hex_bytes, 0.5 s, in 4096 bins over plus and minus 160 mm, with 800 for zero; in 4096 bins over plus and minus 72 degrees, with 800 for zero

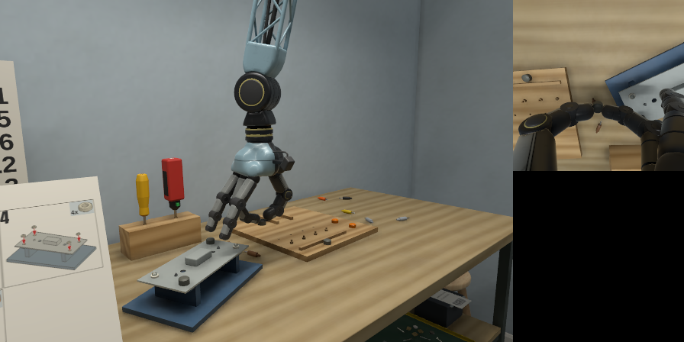R 6 245 794, 1 100 0, -83 1 -56, 11, tips 0 -19 158, 30 109 169, 0 15 160, -30 109 169. Camera 349, 0 17 99, 100 2 0

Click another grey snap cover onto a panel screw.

8CDE507DD800800800FFF800800800800800800800800800800800800
